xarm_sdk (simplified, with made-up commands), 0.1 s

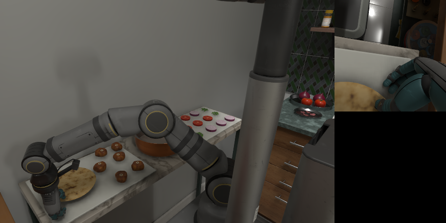R 425 315 30, 55 -44 -71, -55 45 -70, 22, tips 12 21 105, 18 57 106, 4 53 104. Base. Camera -183 494 586, 63 -67 -40, -72 -70 2
arm.set_servo_cartesian([425.3, 314.7, 30.2, -135.3, 0.2, -129.4])
arm.set_gripper_position(228)
arm.move_thumb(12.4, 20.9, 104.7)
arm.move_index(17.9, 57.1, 105.7)
arm.move_middle(3.7, 53.2, 103.7)
base.move(0.0, 0.0, 0.0)

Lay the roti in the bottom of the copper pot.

arm.set_servo_cartesian([426.6, 313.3, 32.6, -135.1, 0.1, -129.4])
arm.set_gripper_position(256)
arm.move_thumb(12.4, 20.8, 104.7)
arm.move_index(17.4, 57.6, 106.0)
arm.move_middle(3.6, 59.2, 105.9)
base.move(0.1, 0.1, 0.0)
